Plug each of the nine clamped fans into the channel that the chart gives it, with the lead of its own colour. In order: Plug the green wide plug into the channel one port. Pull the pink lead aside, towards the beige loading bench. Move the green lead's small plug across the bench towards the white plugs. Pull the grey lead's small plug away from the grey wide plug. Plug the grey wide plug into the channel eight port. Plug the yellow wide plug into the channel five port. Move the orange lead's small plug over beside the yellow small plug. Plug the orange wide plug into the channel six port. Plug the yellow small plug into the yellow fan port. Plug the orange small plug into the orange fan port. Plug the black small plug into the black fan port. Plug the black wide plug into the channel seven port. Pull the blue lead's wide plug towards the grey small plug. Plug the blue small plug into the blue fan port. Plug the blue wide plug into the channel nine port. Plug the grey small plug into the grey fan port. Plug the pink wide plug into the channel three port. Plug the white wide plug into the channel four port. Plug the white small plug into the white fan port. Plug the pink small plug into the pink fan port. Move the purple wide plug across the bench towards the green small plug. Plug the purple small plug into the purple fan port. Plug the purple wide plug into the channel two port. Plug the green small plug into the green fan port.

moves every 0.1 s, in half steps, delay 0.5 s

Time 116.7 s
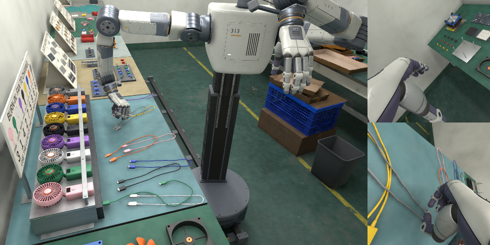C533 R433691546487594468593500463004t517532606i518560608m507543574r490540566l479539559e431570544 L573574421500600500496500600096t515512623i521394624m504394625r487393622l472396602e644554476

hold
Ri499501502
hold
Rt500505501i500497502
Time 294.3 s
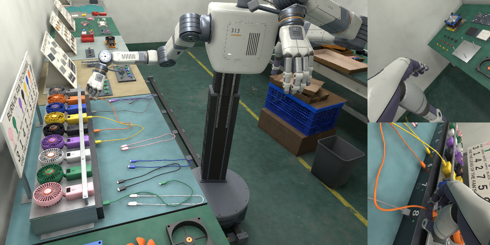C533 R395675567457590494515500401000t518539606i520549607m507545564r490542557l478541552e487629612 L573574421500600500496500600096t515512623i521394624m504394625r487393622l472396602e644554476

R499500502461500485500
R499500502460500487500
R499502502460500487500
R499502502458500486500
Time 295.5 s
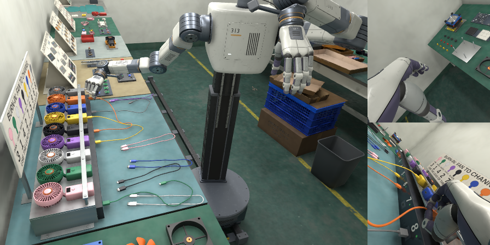C533 R395674566480574436506436423000t518539606i520549607m507545564r490542557l478541552e474633598 L573574421500600500496500600096t515512623i521394624m504394625r487393622l472396602e645554476

R500500500m500500499r500501499l500500499
Ri500496498
Ri499496497
Rl501500500
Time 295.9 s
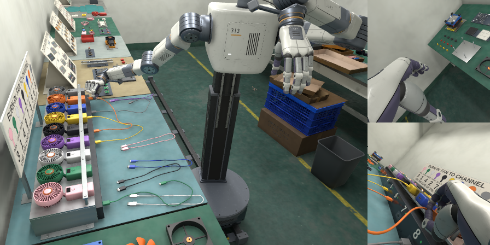C533 R395674566485559421500420440000t518539606i520549607m507545564r490542557l478541552e465631593 L573574421500600500496500600096t515512623i521394624m504394625r487393622l472396602e645554476

Rm500500501
hold
hold
R504500495
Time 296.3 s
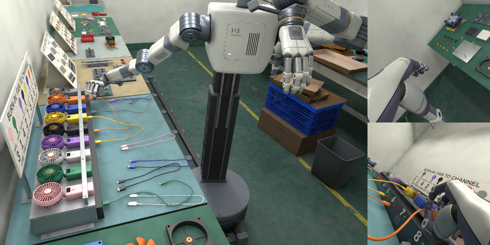C533 R395673566486555417498417445000t517537607i522549608m507545563r490543556l478541551e462629591 L573574421500600500496500600096t515512623i521394624m504394625r487393622l472396602e645554476

R507500488r500500501
R509502484
R509500484
hold
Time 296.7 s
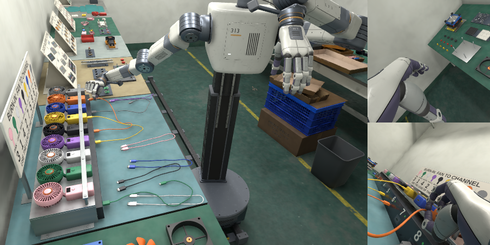C533 R395674566486555418498417445000t517537607i521550608m507545564r490543556l478541551e462629591 L573574421500600500496500600096t515512623i521394624m504394625r487393622l472396602e645554476

Ri499495497
hold
hold
hold
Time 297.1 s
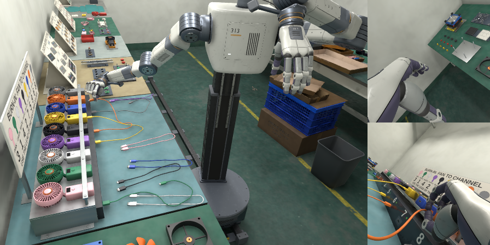C533 R396674564486555418498417444000t517537607i521550608m507545564r490543557l478541551e466632592 L573574421500600500496500600096t515512623i521394624m504394625r487393622l472396602e644554476

hold
R500498500498508504500
R500498500498516505500r500500499
R502500501497520507500t502506497m500500499
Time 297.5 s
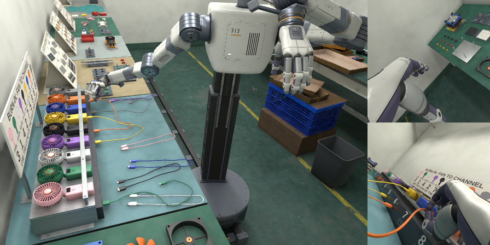C533 R397674563486555418498417445000t516537607i519550608m507545564r490543557l478541551e468634592 L573574421500600500496500600096t515512623i521394624m504394625r487393622l472396602e644554476

R501498503496520509500t502507496i502494496
R499498502496520509500
R499500502497520507500
R500500500498512505500
Rt502508496
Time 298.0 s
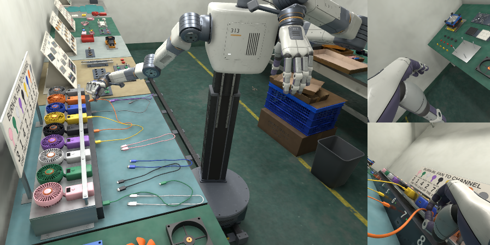C533 R397674563481554418497416445000t516537607i519550608m507545564r490543557l478541551e472636592 L573574421500600500496500600096t515512623i521394624m504394625r487393622l472396602e645554476

Ri502493496
hold
hold
R496500505i502493495
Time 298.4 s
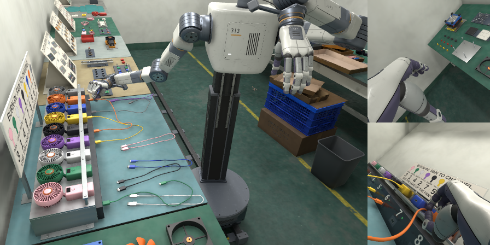C533 R396673563468551420495415448000t516537607i519550607m507545563r490543556l478541551e480642592 L573574421500600500496500600096t515512623i521394624m504394625r487393622l472396602e644554476

R493500512t502509495
R491500516i502492495
R491500516
R492500508
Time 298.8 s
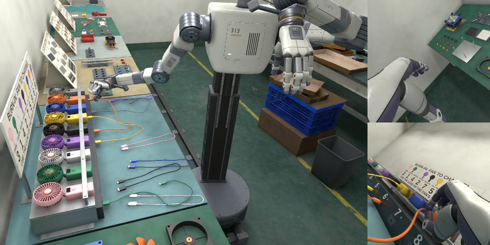C533 R396673563465550421495415448000t516537607i519549608m507545563r490543556l478541551e482642592 L573574421500600500496500600096t515512623i521394624m504394625r487393622l472396602e645554476

R495500502t502510495
R496502498i502492494
R497500497
R497500497i502491494
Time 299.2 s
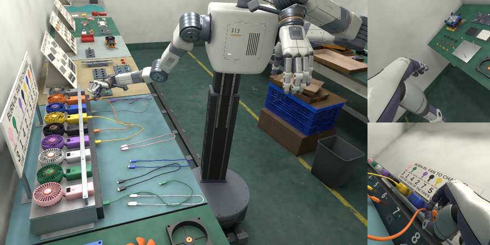C533 R395673565465550421495415448000t516537607i519549607m507545563r490543556l478541551e480641592 L573574421500600500496500600096t515512623i521394624m504394625r487393622l472396602e645554476

R497500497
R495500498t502510494
R492500499t502511494
R492500499
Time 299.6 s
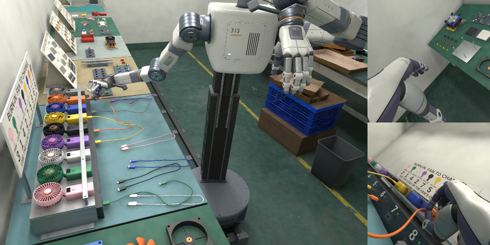C533 R394673566465550421495415448000t516538607i519549607m507545563r490543556l478541551e478640592 L573574421500600500496500600096t515512623i521394624m504394625r487393622l472396602e645554476

R492500499504500502500
R493500497514500504500
R493500495526502509500
R494500493535500511500
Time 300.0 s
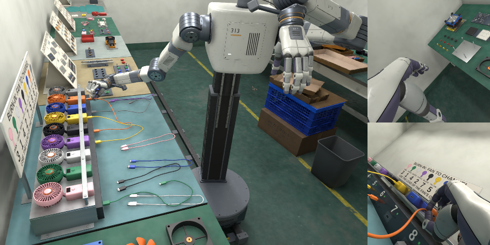C533 R393673565466550421495415448000t516538607i519549607m507545563r490543556l478541551e477640592 L573574421500600500496500600096t515512623i521394624m504394625r487393622l472396602e645554476

R494500493538500512500
R492500494536500512500
R492500494536500513500
R492500494536500513500
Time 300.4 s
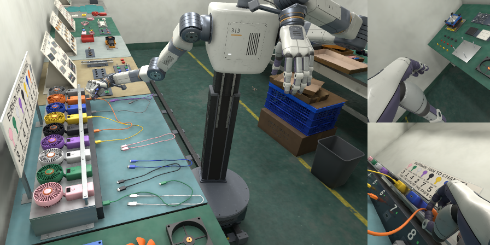C533 R393673566465552422496416446000t517538606i520549607m507545563r490543556l478541551e477639592 L573573421500600500496500600096t515512623i521394624m504394625r487393622l472396602e644554476

R492500494537500514500
R492502494538500512500e521490527
R492502494538500512500e518488528
R492502494536500513500e516488524
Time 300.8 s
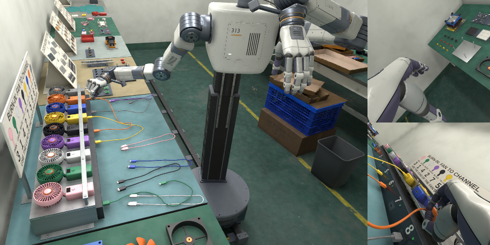C533 R393673565461566436502431428000t517538606i520549607m507545563r490543556l478541551e483640596 L574574421500600500496500600096t515512623i521394624m504394625r487393622l472396602e644554476

R492502494536500513500
R492502494536502513500
R492504494538500512500
R492502494536500512500
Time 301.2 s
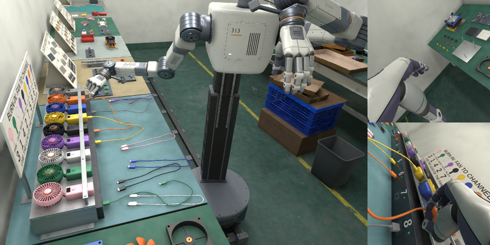C533 R393673566455576453507450413000t517538606i520549607m507545563r490543556l478541551e488640601 L574574421500600500496500600096t515512623i521394624m504394625r487393622l472396602e644554476

R491504496536500512500
R491504496536500513500
R491504496537500514500
R491504496538500512500
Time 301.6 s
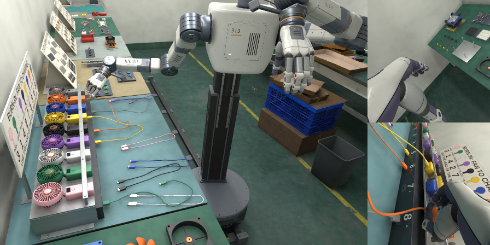C533 R393674566448581472510473404000t517538606i520549607m507545563r490543556l478541551e492637605 L574573421500600500496500600096t515512623i521394624m504394625r487393622l472396602e644554476

R491502496534500513500
R488500497515500506500
R489500500492500499500
R489502500479500493500
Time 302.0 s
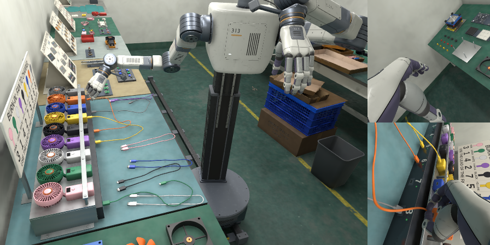C533 R393674566442581491511497401000t517538606i520549607m507545563r490543556l478541551e494635609 L574574421500600500496500600096t515512623i521394624m504394625r487393622l472396602e644554476

R487502499477500492500
R487502499485502495500
hold
hold
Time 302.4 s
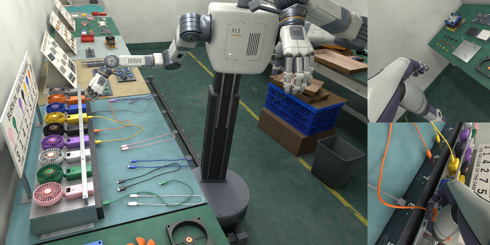C533 R392674566436577507511518402000t517538606i520549607m507545563r490543556l478541551e494632612 L574574421500600500496500600096t515512623i521394624m504394625r487393622l472396602e644554476

hold
R493502497
hold
R495502496508500506500
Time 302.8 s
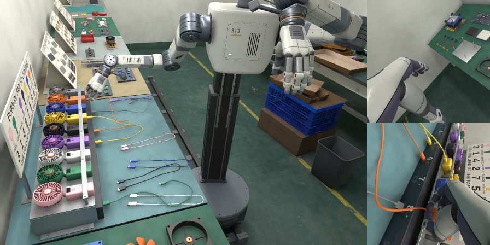C533 R392674566440580497511505401000t517538606i520549607m507545563r490543556l478541551e494633611 L574573421500600500496500600096t515512623i521394624m504394625r487393622l472396602e644554476

R495500496512500512500
R494500498499500508500
R494502499483500504500
R494504499491500507500
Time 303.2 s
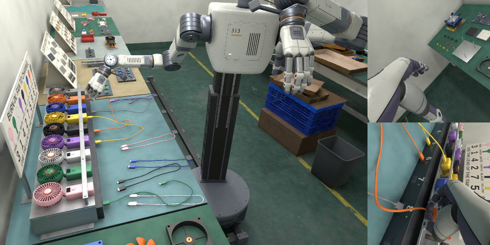C533 R392674566440580497511504401000t517538606i520549607m507545563r490543556l478541551e494633611 L574574421500600500496500600096t515512623i521394624m504394625r487393622l472396602e644554476

R495502498510500513500
R495500496505500513500
R494500498491500507500
R496504500486500503500
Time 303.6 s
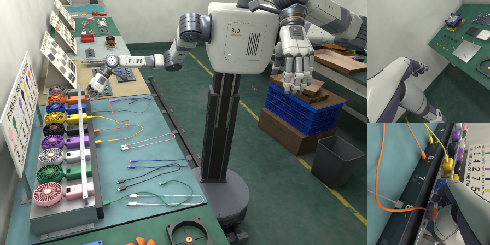C533 R392673566436577498510506401000t517538606i520549607m507545563r490543556l478541551e496634611 L573574421500600500496500600096t515512623i521394624m504394625r487393622l472396602e644554476

hold
hold
hold
R495500498
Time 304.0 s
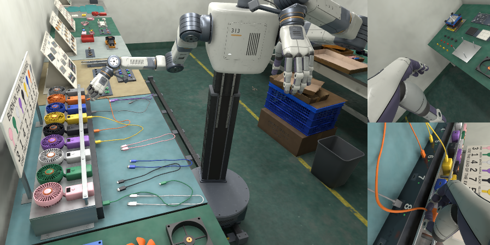C533 R392673566431572496510504401000t517538606i520549607m507545563r490543556l478541551e499636610 L573574421500600500496500600096t515512623i521394624m504394625r487393622l472396602e644554476

R495500498505500502500
R495500498518500508500
R496502498516500509500
R496502498494500504500
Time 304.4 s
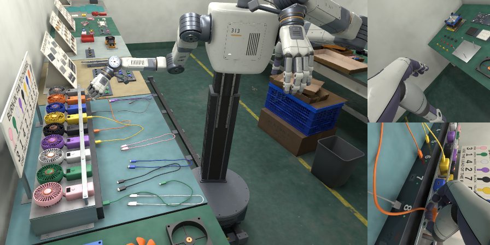C533 R392674566431572494510501401000t517538606i520549607m507545563r490543556l478541551e499637609 L573573421500600500496500600096t515512623i521394624m504394625r487393622l472396602e644554476

R496500500475500498500
R495500502467500495500
R495500502480500500500
R496502498503500508500
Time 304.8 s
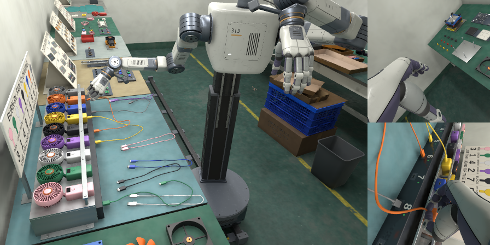C533 R392673566429570498510508401000t517538606i520549607m507545563r490543556l478541551e499636610 L573574421500600500496500600096t515512623i521394624m504394625r487393622l472396602e644554476

R497500497522500514500
R496500494532500516500
hold
R496500498499500502500
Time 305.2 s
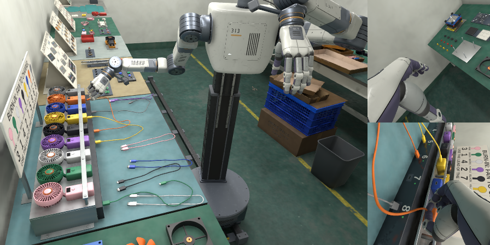C533 R392673566430570488510494401000t517538606i520549607m507545563r490543556l478541551e500638608 L573574421500600500496500600096t515512623i521394624m504394625r487393622l472396602e644554476

R495500502486500496500
R495502502488500497500
hold
hold
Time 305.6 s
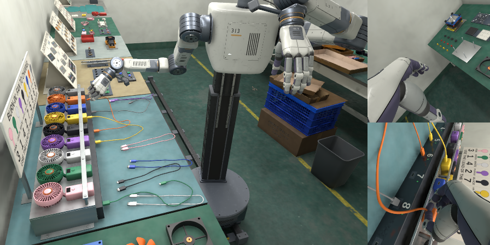C533 R392673566424565497510508401000t517538606i520549607m507545563r490543556l478541551e502638609 L573574421500600500496500600096t515512623i521394624m504394625r487393622l472396602e644554476

hold
R495502498502500495500
R493502497503500488500
R493502497506500481500
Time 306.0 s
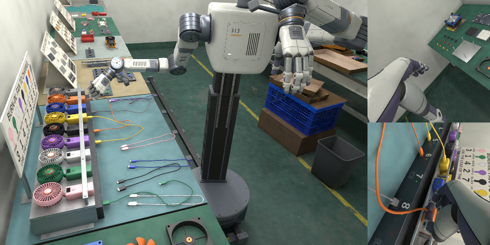C533 R392673566425565494511503401000t517538606i520549607m507545563r490543556l478541551e502638609 L573573421500600500496500600096t515512623i521394624m504394625r487393622l472396602e644554476

R493504497509500474500
R491504496511500470500
R491504496511500470500
R493504497511500470500
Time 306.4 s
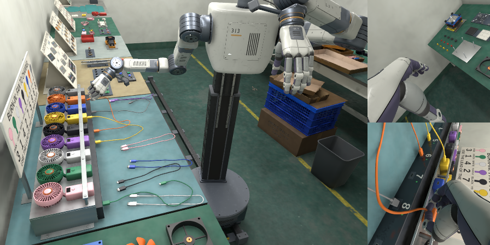C533 R392673566427568494511503401000t517538606i520549607m507545563r490543556l478541551e501637609 L573574421500600500496500600096t515512623i521394624m504394625r487393622l472396602e644554476

R496502498511502470500
R498500499509502475500
R498500499506500481500t502508496i502494496
Rt502505497i501496497
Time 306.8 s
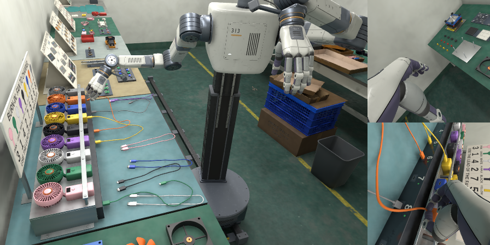C533 R392673565438578498512507401000t517538606i520549607m507545563r490543556l478541551e495633612 L573574421500600500496500600096t515512623i521394624m504394625r487393622l472396602e644554476

hold
hold
hold
Rm500500501
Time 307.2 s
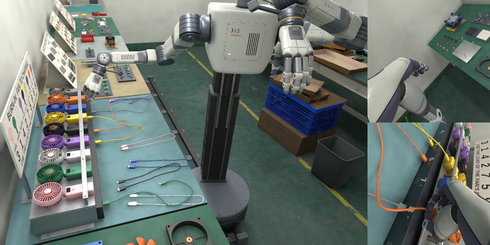C533 R392674565453588504512511401000t517538607i520549607m507545563r490543556l478541551e485627613 L573574421500600500496500600096t515512623i521394624m504394625r487393622l472396602e644554476

R504502502
R514504504498498499500
R519510506495492496500
R515516506490480493500
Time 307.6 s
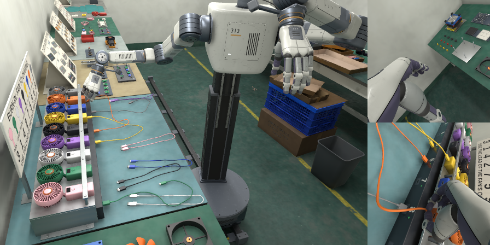C533 R392674565455589504513511402000t517537607i520549607m507545563r490543556l478541551e483626613 L573574421500600500496500600096t515512623i521394624m504394625r487393622l472396602e644554476

R507524505486474492500
R501528503485474494500
R497530501489482495500
R500532500495490498500
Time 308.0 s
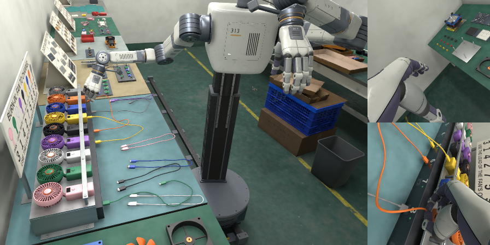C533 R393675566456590503514511402000t517537607i520549607m507545564r490543556l478541551e484626613 L573574421500600500496500600096t515512623i521394624m504394625r487393622l472396602e644554476

R500528500
hold
hold
hold
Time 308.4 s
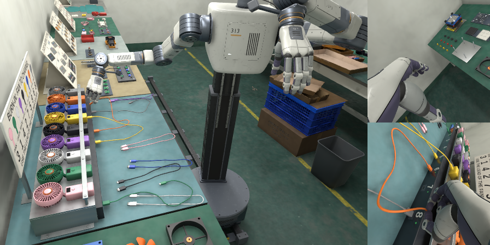C533 R395679566460591489530502404000t517537607i520549607m507545564r490543556l478541551e482627611 L573574421500600500496500600096t515512623i521394624m504394625r487393622l472396602e644554476

R507488503
R514474504498500499500
R513466506488502497500
R505466504478502495500
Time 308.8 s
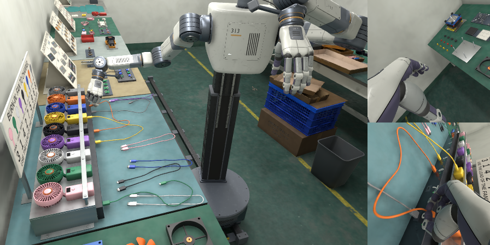C533 R395684566461591487532500405000t517537607i520549607m507545564r490543556l478541551e480628609 L573574421500600500496500600096t515512623i521394624m504394625r487393622l472396602e644554476

R497470501480502496500
R495472498488502497500
R495482498
hold
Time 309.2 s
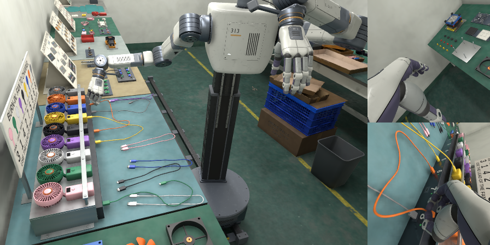C533 R396681566461591486532499405000t517537607i520549607m507545564r490543556l478541551e482628610 L573574421500600500496500600096t515512623i521394624m504394625r487393622l472396602e644554476

R500498500
hold
hold
R499500502501512498500
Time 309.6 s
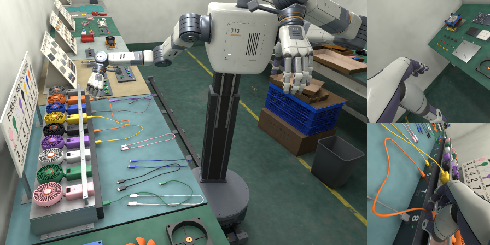C533 R396675566463590477530488405000t517537607i520549607m507545564r490543556l478541551e482628610 L573574421500600500496500600096t515512623i521394624m504394625r487393622l472396602e644554476

R497500501501524498500
R498498499501532498500
R499498497501532498500
R500498500501522498500
R500500500
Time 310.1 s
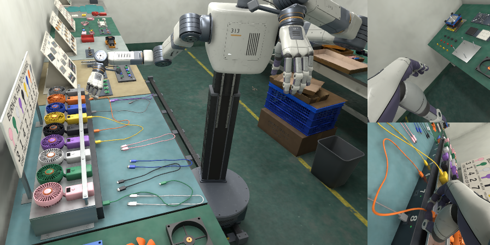C533 R396674566463590477530488405000t517537607i520549607m507545564r490543556l478541551e482628610 L573574421500600500496500600096t515512623i521394624m504394625r487393622l472396602e644554476

hold
hold
R496498500
R491496500
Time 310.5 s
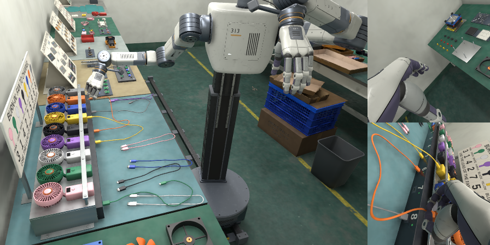C533 R395674566461591484513488401000t517537607i520549607m507545564r490543556l478541551e487629611 L573574421500600500496500600096t515512623i521394624m504394625r487393622l472396602e644554476

R489496500
R492500499
R495502498
R497502497
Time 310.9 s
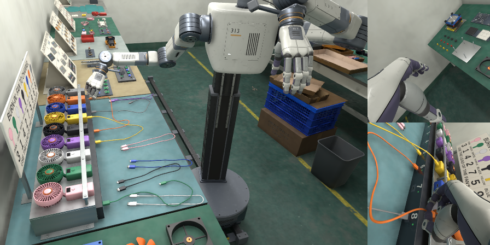C533 R395674566461591486508488401000t517537607i520549607m507545564r490543556l478541551e488630612 L573574421500600500496500600096t515512623i521394624m504394625r487393622l472396602e644554476

R497502497
R497502497
R495502498
R494500499
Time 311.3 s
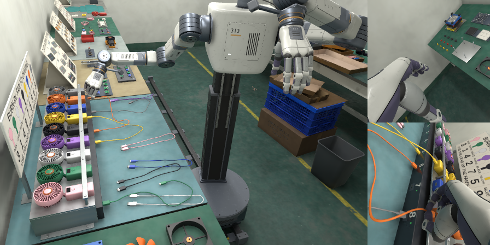C533 R394674566461591486508488401000t517537607i520549607m507545564r490543556l478541551e486629611 L573574421500600500496500600096t515512623i521394624m504394625r487393622l472396602e644554476

R492500499t501506497
R492500499502500501500t501507497i500494497m500500499
R493502497511500505500t502508496i501493496
R493504495523500508500t501509496
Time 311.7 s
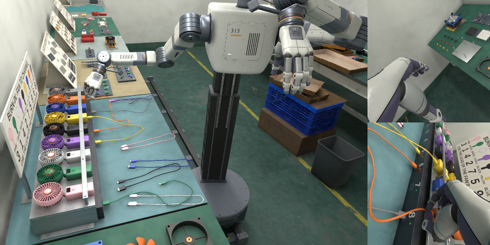C533 R393674566461591486509488401000t517537607i520549607m507545564r490543556l478541551e486629611 L573574421500600500496500600096t515512623i521394624m504394625r487393622l472396602e644554476

R494502493530500511500t501510495i499492495
R492502494530500511500t502511495i501491495
R489504495509500504500
R487504499490500498500
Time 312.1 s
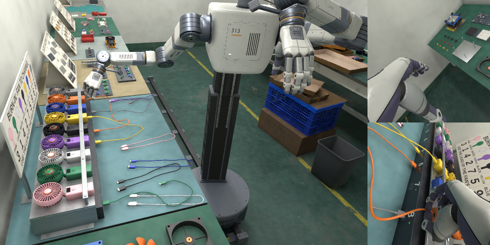C533 R392674566460591488509491401000t518537606i522549607m507545563r490543556l478541551e485629611 L573574421500600500496500600096t515512623i521394624m504394625r487393622l472396602e644554476

R489504500485502495500
R496500500493500497500t502510495i502493495
R500498500498500499500t502509495
Rt501506497i501496497
